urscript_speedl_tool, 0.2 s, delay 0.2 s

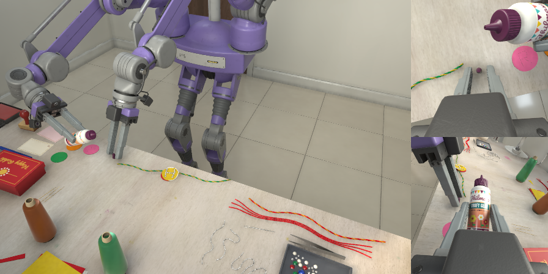R -335 525 677, 76 35 -54, -49 -23 -84, 34. L -246 581 675, -25 90 -35, -82 0 57, 24. Camera 598, 1 61 79, 100 -1 0

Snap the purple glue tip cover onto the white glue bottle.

speedl(in_tool([0.000, 0.000, 0.000, 0.00, 0.00, 0.00]), a=5) # right
rq_move(164) # right
speedl(in_tool([0.000, 0.000, 0.000, 0.00, 0.00, 0.00]), a=5) # left
rq_move(255) # left
